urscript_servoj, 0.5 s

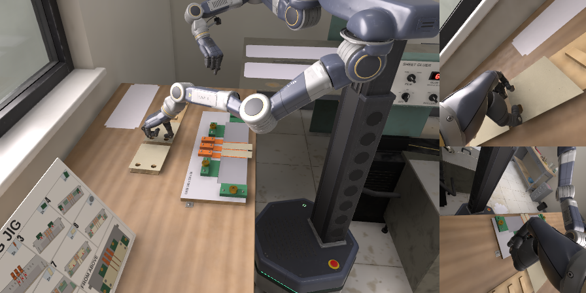R joints 67 94 -101 84 131 -89 -107, 391 -300 997, 0 0 -100, -50 87 0, 0, tips 21 44 81, 18 48 125, 6 44 75, -9 40 67, -23 39 60. L joints -9 60 -65 41 32 -51 36, 638 -83 842, -2 1 -100, -95 30 2, 25, tips 16 -19 106, 16 -75 107, 6 -44 74, -10 -41 66, -21 -39 60. Torso joints 620. Base. Camera 589 978 1578, -14 -79 -60, -99 17 1
servoj([1.1662, 1.6391, -1.7696, 1.4688, 2.2862, -1.5527, -1.8759]) # right
rq_move(255) # right
set_thumb([0.021, 0.044, 0.081]) # right
set_index([0.018, 0.048, 0.125]) # right
set_middle([0.006, 0.044, 0.075]) # right
set_ring([-0.009, 0.040, 0.067]) # right
set_little([-0.023, 0.039, 0.060]) # right
servoj([-0.1508, 1.0484, -1.1374, 0.7098, 0.5546, -0.8879, 0.6348]) # left
rq_move(188) # left
set_thumb([0.016, -0.019, 0.106]) # left
set_index([0.016, -0.075, 0.107]) # left
set_middle([0.006, -0.044, 0.074]) # left
set_ring([-0.010, -0.041, 0.066]) # left
set_little([-0.021, -0.039, 0.060]) # left
set_torso([0.620])
set_base([0.000, 0.000, 0.0000])

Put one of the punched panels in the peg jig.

set_thumb([0.021, 0.045, 0.080]) # right
set_index([0.017, 0.048, 0.125]) # right
set_middle([0.006, 0.043, 0.075]) # right
set_little([-0.023, 0.039, 0.059]) # right
servoj([-0.1643, 1.0344, -1.1354, 0.6756, 0.5472, -0.8538, 0.6323]) # left
rq_move(189) # left
set_middle([0.006, -0.043, 0.075]) # left
set_ring([-0.010, -0.041, 0.067]) # left
